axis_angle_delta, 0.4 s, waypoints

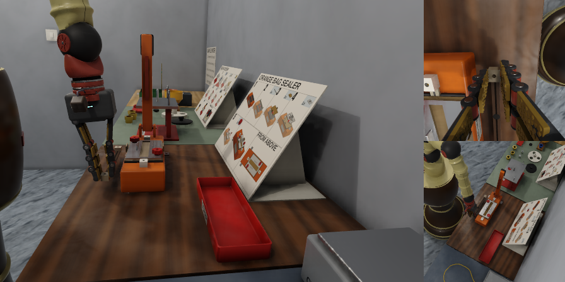R 360 -246 50, 11 -4 -99, -93 36 -11, 17. Base. Camera 242 -908 312, 50 82 -28, 86 -51 5

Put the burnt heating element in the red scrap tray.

position: 0.0 -0.4 5.3; rotation: 0.82 0.56 0.10 0.2; gripper: 0.8
base: 0.0 0.0 0.0
